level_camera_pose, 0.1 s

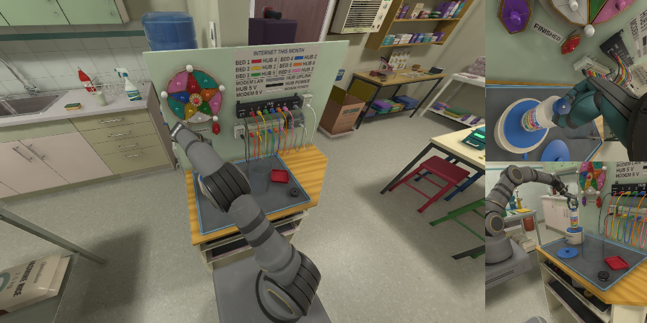R -168 505 572, 0 100 1, 51 -1 86, 19, tips 13 18 104, 13 62 105, 6 37 62. Base. Head -18 44. Camera 765, 0 69 72, 100 0 0
R458626393500600501551499586019t500500500i500500500m500500500 B500500500 E500500

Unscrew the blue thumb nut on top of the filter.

R459626393500600503501497600014t500503500i500496500 E501500
